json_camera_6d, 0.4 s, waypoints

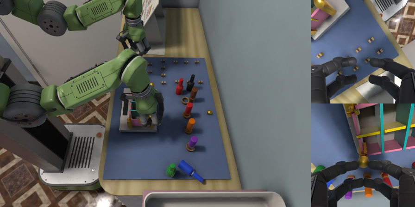R 4 51 678, 28 58 77, 18 -82 55, 14, tips 18 -14 131, 18 16 131, -18 6 131, -18 -6 131. L -88 -224 835, -2 55 83, -77 -54 34, 21, tips 18 18 130, 18 -19 131, -18 -19 131, -18 19 131. Base. Camera 1570, 2 -55 -83
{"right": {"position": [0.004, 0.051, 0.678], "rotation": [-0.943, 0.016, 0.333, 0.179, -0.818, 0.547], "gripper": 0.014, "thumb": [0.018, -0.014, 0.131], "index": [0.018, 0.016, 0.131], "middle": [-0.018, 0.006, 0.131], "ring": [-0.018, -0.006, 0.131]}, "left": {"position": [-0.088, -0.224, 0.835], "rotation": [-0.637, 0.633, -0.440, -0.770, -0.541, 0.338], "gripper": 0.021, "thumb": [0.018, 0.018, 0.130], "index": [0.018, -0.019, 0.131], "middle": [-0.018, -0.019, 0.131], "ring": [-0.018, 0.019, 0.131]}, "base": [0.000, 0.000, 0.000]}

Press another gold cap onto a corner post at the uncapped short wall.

{"right": {"position": [0.004, 0.052, 0.679], "rotation": [-0.944, 0.014, 0.329, 0.178, -0.818, 0.546], "gripper": 0.000, "thumb": [0.018, -0.009, 0.129], "index": [0.018, 0.009, 0.128], "middle": [-0.018, 0.000, 0.128], "ring": [-0.018, 0.000, 0.128]}, "left": {"position": [-0.087, -0.224, 0.835], "rotation": [-0.637, 0.639, -0.431, -0.771, -0.541, 0.337], "gripper": 0.021, "thumb": [0.018, 0.018, 0.130], "index": [0.018, -0.020, 0.131], "middle": [-0.018, -0.019, 0.130], "ring": [-0.018, 0.020, 0.130]}, "base": [-0.001, 0.001, 0.000]}
